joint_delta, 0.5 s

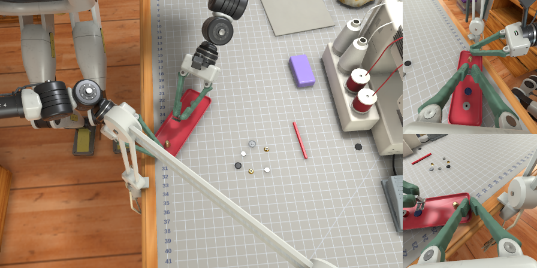R joints 101 -15 -106 87 -14 -52 -87, 459 347 24, 47 70 -54, 83 -56 0, 1. L joints 62 113 -92 138 20 4 -124, 372 422 77, 65 -46 -60, -58 -81 -1, 6. Torso joints 307. Camera 883 440 979, -44 4 -90, 8 100 0

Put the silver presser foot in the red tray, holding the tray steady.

R500500500499499500500499 L497467504492496480493494
